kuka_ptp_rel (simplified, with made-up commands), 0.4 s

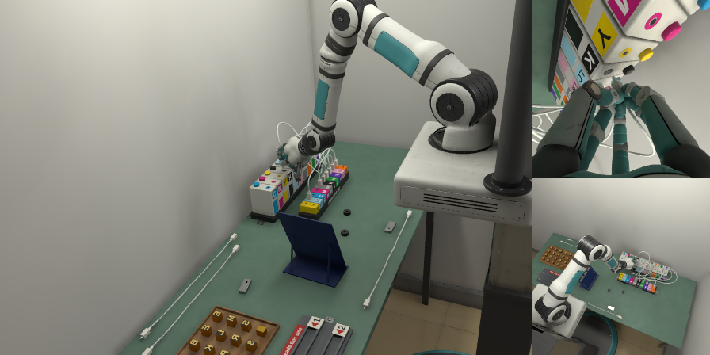R joints 20 55 110 9 -41 -2, 670 -242 973, 73 -37 -58, 51 -26 82, 3, tips 0 -7 141, 12 -4 150, 9 7 144, -8 7 144, -11 -4 152. Torso joints 866. Base. Camera -82 1171 1775, 45 -76 -48, -88 -46 -10

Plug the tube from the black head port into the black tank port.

PTP_REL {A1 0.16, A2 1.32, A3 -0.20, A4 -0.75, A5 -2.26, A6 0.82}
GRIP(0.0)
